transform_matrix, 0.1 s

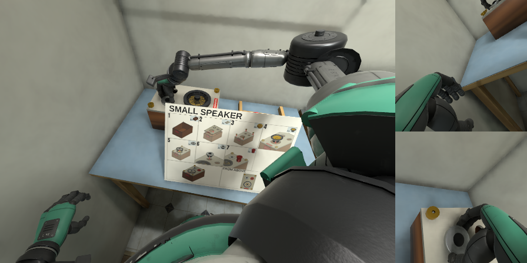R 583 -251 148, 1 0 -100, 100 8 1, 49, tips 14 13 124, 24 77 125, 6 77 125, -10 43 56, -22 42 50. L 369 168 39, 39 -15 -91, -84 34 -41, 46, tips 15 -17 124, 21 -77 125, 4 -77 125, -13 -77 121, -27 -79 109. Base. Head -35 48. Camera 93 -55 572, 49 -38 -78, -57 -82 3
right matrix: -0.084 0.996 0.007 0.583 0.996 0.084 0.000 -0.251 -0.001 0.007 -1.000 0.148; gripper: 0.049; thumb: 0.014 0.013 0.124; index: 0.024 0.077 0.125; middle: 0.006 0.077 0.125; ring: -0.010 0.043 0.056; little: -0.022 0.042 0.050
left matrix: -0.376 -0.842 0.387 0.369 -0.927 0.345 -0.149 0.168 -0.008 -0.415 -0.910 0.039; gripper: 0.046; thumb: 0.015 -0.017 0.124; index: 0.021 -0.077 0.125; middle: 0.004 -0.077 0.125; ring: -0.013 -0.077 0.121; little: -0.027 -0.079 0.109
base: 0.000 0.000 0.000
head: -0.611 0.839

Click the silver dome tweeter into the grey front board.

right matrix: -0.087 0.996 0.004 0.582 0.996 0.087 -0.002 -0.252 -0.002 0.003 -1.000 0.134; gripper: 0.034; thumb: 0.017 0.046 0.117; index: 0.022 0.060 0.122; middle: 0.006 0.060 0.121; ring: -0.010 0.042 0.056; little: -0.021 0.041 0.051
left matrix: -0.376 -0.843 0.385 0.370 -0.927 0.345 -0.148 0.167 -0.008 -0.413 -0.911 0.039; index: 0.021 -0.078 0.126; middle: 0.004 -0.078 0.125; little: -0.028 -0.079 0.109
